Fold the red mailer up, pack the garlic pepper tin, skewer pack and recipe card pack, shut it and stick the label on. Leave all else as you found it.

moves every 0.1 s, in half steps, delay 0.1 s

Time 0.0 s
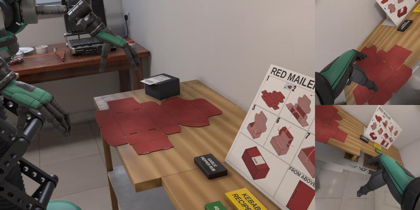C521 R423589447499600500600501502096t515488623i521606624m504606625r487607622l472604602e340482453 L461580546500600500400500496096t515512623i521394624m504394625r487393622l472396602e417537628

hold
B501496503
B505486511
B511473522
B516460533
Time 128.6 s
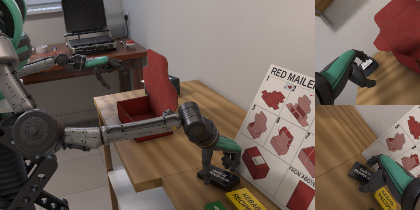C521 R529632452500600500575500566074t515502624i523591625m506591626r490541566l479539560e431580424 L449605598556582511419557485073t515497625i524409626m506409625r490460567l479461559e323585567

R500512500
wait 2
R499504498m500501500
Rt500503500i500497500m500497500
R499502498t500505500i500494500m500495500
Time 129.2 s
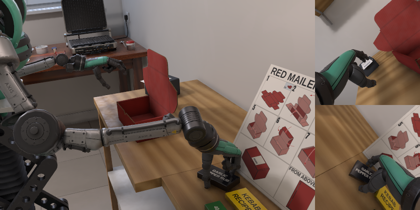C521 R530633452500600500575500566074t515502624i523591625m506591625r490541566l479539560e431580425 L449605598556582511419557485073t515497625i524409626m506409625r490460567l479461559e323585567

hold
Rt500506500i500494500m500495500
Rt500506500i500495500m500495500
Ri500495500m500495500
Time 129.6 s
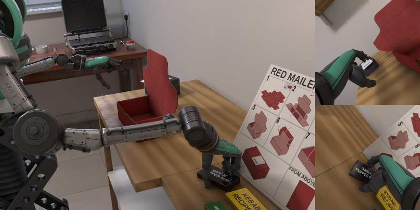C521 R529633452500600500575500566065t515505624i523584625m506586625r490541566l479539560e431580424 L449605598556582511419557485073t515497625i524409626m506409625r490460567l479461559e323585567

Rt500506500i500495500m500495500
Rt500506500i500495500m500495500
Rt500506500i500495500m500495500
Rt500506500i500495500m500495500
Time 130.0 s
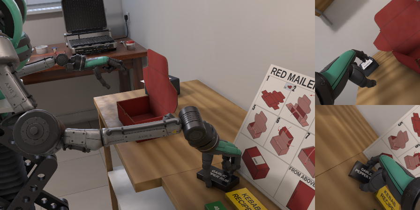C521 R529633452500600500575500566056t515508624i523578625m506580625r490541566l479539560e431580424 L449605598556582511419557485073t515497625i524409626m506409625r490460567l479461559e323585567

Rt500501500i500501500m500495500
Ri500501500m500495500
Rt500506500i500498500m500499500
Rt500513500i500494500m500496499r500500498l500500498
Rt501520499i499491499m500493498r500500497l501500497
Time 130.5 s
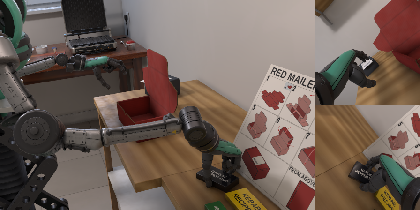C521 R530633452500600500575500566054t515508624i524577625m506577625r490541566l478539560e431580424 L449605598556582511419557485073t515497625i524409626m506409625r490460567l479461559e323585567

Rt501520498
Rt501521498i499490499m500491498r500500497l501501497
Rr500500497
Ri499490498l501500498
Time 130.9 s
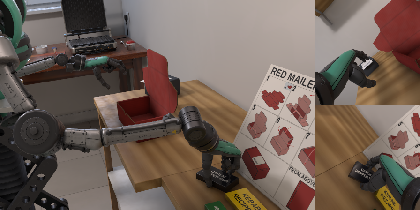C521 R529633452500600500575500566051t515510624i523576626m506576625r490541562l479540556e431580424 L449605598556582511419557485073t515497625i524409626m506409625r490460567l479461559e323585567

Rr500500497l500500498
hold
R500500500r500501497l500500498
R500480500
R496456502l500501498
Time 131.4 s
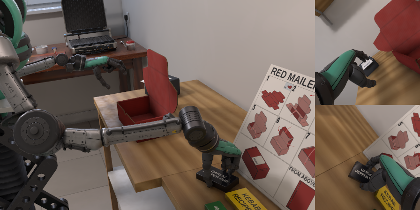C521 R529633452499600500575501566051t515510625i523576625m507576625r491541558l479540553e431580424 L449605598556582511419557485073t515497625i524409626m506409625r490460567l479461559e323585567

R486434509499494498500r499501498
R471430523500488500500
R450442544500478500500
R430460562500470500500r500501499l500501499
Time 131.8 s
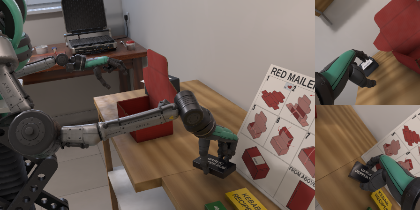C521 R526620455500600500571500570051t515510625i523576625m507576625r490542556l478541551e428579420 L449605598556582511419557485073t515497625i524409626m506409625r490460567l479461559e323585567

R417472573500464500500
R416474574501462502500
R416474574501462502500
R418472575500462500500
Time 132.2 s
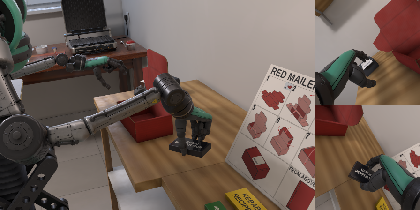C521 R509614470500600500551500586051t515510625i523576625m507576625r490543555l478542551e422580417 L449605598556582511419557485073t515497625i524409626m506409625r490460567l479461559e323585567

R421474576500464500500
R426478577501462502500
R441486581501462502500e515510526
R461494585501462502500
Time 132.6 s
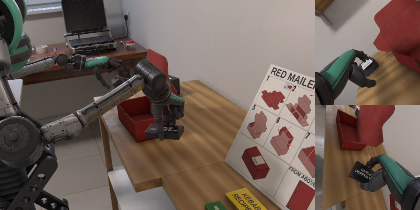C521 R493609485501600500527500596051t515510625i523576625m507576625r490543555l478542551e422581419 L449605598556582511419557485073t515497625i524409626m506409625r490460567l479461559e323585567

R471498587501460502500
R473498588500460500500
R471498587500462500500
R471498587500462500500
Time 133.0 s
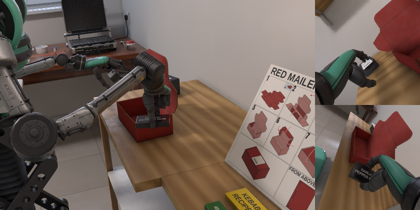C521 R487609503500600500499500600051t515510625i523576625m507576625r490543555l478542551e430582428 L449605598556582511419557485073t515497625i524409626m506409625r490460567l479461559e323585567

R471498587501460502500
R472498589500462500500
R473500591502468499500
R474502594502474499500
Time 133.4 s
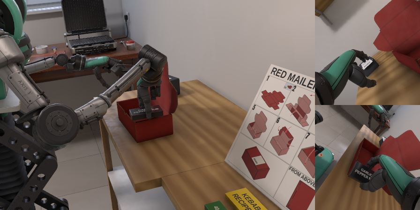C521 R481609521500600499472501596051t515510625i523576625m507576625r490543555l478542551e438582442 L449605598556582511419557485073t515497625i524409626m506409625r490460567l479461559e323585567

R478508602
R482516602500496500500e508502581
R492538575
R502560541
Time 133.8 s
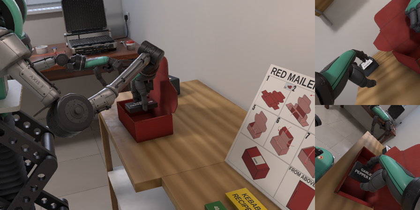C521 R476612541500600499463501593051t515510625i523576625m507576625r490543555l478542551e440582457 L449605598556582511419557485073t515497625i524409626m506409625r490460567l479461559e323585567

R507576514
R504582503e498502492
R501570497e501500488
R501552497e497502495
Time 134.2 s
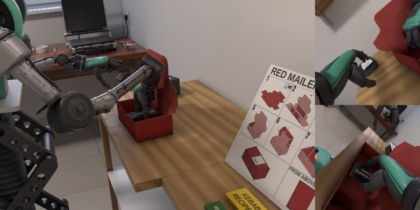C521 R477627544500600499464501593051t515510625i523576625m507576625r490543555l478542551e439583457 L449605598556582511419557485073t515497625i524409626m506409625r490460567l479461559e323585567

R498526501
hold
R499502498
hold
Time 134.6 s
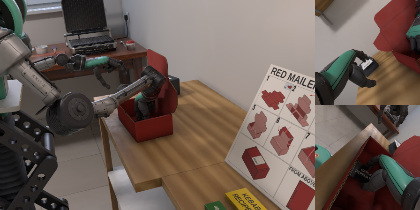C521 R477632545500600500464500593051t515510625i523576625m507576625r490543555l478542551e438583457 L449605598556582511419557485073t515497625i524409626m506409625r490460567l479461559e323585567

Rt501515498i500493499m499494498
R502500499t500505500i500498500m500498500
R502498499t500499500i500501500m500501500
Rt500499500i500501500
R500498500t500499500i500502500m500502500
Rt500498500i500502500m500502500
Rt500495500i500507500m500507500r500499502l500499501
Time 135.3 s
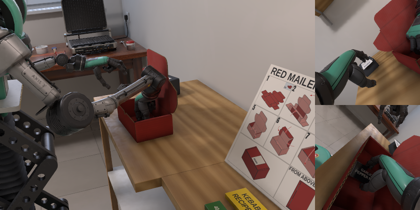C521 R477632544500600500464500593056t515507624i524578625m506579625r490543555l478542551e439583457 L449605598556582511419557485073t515497625i524409626m506409625r490460567l479461559e323585567

R500498500i500508500m500508500l501497503
R499492498t500499500i500507500r500499505l500499504
R498462496t500502500r500499504l500499503
R497428495t500503500r500499507l501500506
